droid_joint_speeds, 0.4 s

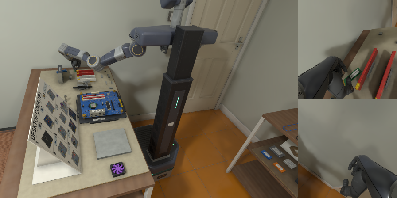R joints 64 95 -89 129 59 -74 72, 416 -190 182, 0 0 -100, 100 0 0, 17, tips 17 24 106, 17 70 108, 7 43 74, -10 40 66, -21 39 59. L joints 64 64 -51 34 80 -79 -76, 512 544 30, -2 -3 -100, -82 57 0, 10, tips 18 -29 107, 17 -64 108, 6 -44 74, -10 -40 66, -22 -39 59. Torso joints 540. Base. Camera -944 677 797, 70 -41 -58, -42 -90 14

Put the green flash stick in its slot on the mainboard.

[0.00, 0.00, 0.00, 0.00, 0.00, 0.00, 0.00, 0.82, 0.000, 0.000, 0.000, 0.000, 0.000, 0.000, 0.000, 0.000, 0.000, 0.000, 0.000, 0.000, 0.000, 0.000, 0.000, -0.02, 0.01, 0.01, -0.04, 0.01, 0.00, -0.03, 0.90, 0.000, 0.000, 0.000, 0.000, 0.000, 0.000, 0.000, 0.000, 0.000, 0.000, 0.000, 0.000, 0.000, 0.000, 0.000, 0.000, 0.000, 0.000, 0.000]
